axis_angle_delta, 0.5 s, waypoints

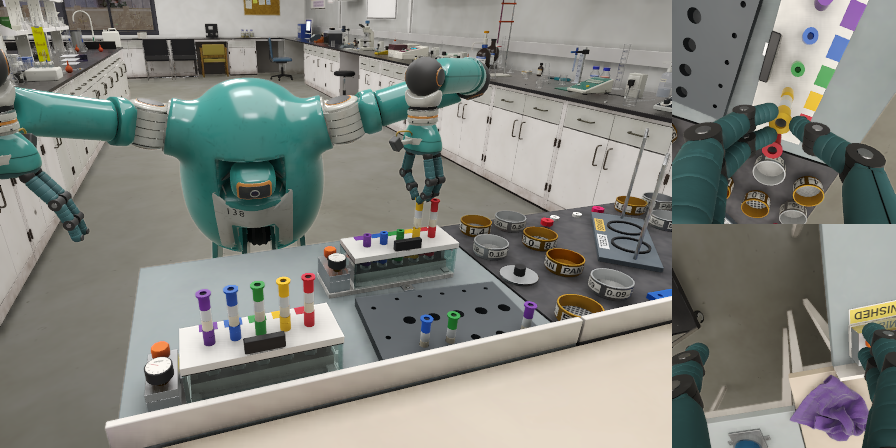R 553 -316 237, 1 0 -100, 0 100 0, 126, tips 0 -75 146, 12 74 147, -12 74 147. L 363 351 191, 6 2 -100, -90 -43 -6, 9, tips 0 13 145, 12 -13 146, -12 -13 146. Camera 1217 45 527, -90 14 -41, 15 99 1

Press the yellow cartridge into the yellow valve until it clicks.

left position: -0.2 -0.1 -0.4; gripper: 0.0; thumb: 0.0 -1.8 -0.8; index: 0.0 1.3 -0.5; middle: 0.0 1.3 -0.5
